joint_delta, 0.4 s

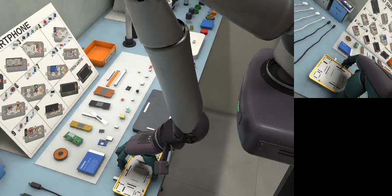R joints -34 66 0 131 27 -52 12, 360 134 17, 2 0 -100, 100 -4 2, 75, tips 15 2 124, 24 91 125, 7 92 125, -10 41 64, -21 39 58. Torso joints 855. Camera 189 556 674, 25 -71 -66, -94 -34 1

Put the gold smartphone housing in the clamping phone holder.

R500488499507501505498485t501516501i499491500m500493500r500500496l501501496
